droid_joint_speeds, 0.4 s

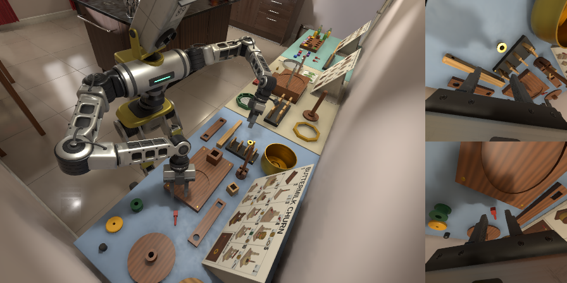R joints 90 39 -102 112 -114 88 -69, 454 -176 859, 29 -23 -93, 58 81 -2, 38. L joints 117 80 -122 112 -73 71 67, 386 315 904, 7 -32 -95, 62 -73 29, 63. Torso joints 358. Base. Camera 749 -394 1581, -42 52 -74, 68 72 12

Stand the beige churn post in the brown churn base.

[-0.06, 0.09, -0.05, -0.05, -0.15, -0.09, 0.04, 0.65, -0.20, 0.33, -0.06, 0.27, 0.00, -0.34, 1.11, 0.56, 0.000, 0.000, 0.000, 0.000]
